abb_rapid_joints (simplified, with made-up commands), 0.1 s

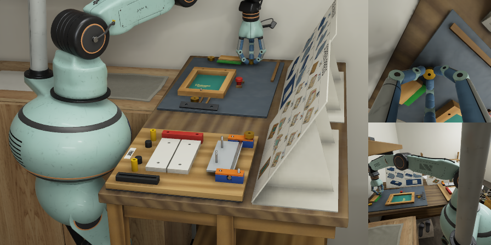R joints -15 70 32 -2 70 143, 684 181 27, 4 1 -100, -61 -79 -3, 20, tips 0 -18 146, 15 9 146, -15 10 146. Torso joints 304. Base. Camera -561 -1524 766, 44 79 -42, 86 -50 -3
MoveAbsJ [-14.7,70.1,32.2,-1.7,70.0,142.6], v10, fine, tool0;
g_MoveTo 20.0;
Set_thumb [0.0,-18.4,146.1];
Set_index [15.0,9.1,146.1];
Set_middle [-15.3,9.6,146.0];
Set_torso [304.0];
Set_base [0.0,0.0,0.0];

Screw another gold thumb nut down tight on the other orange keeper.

MoveAbsJ [-14.7,69.1,32.4,-1.7,70.8,142.6], v80, fine, tool0;
g_MoveTo 5.2;
Set_thumb [0.0,-5.4,139.8];
Set_index [0.0,-0.8,137.2];
Set_middle [0.5,-0.2,137.0];
Set_base [-0.1,0.0,0.0];
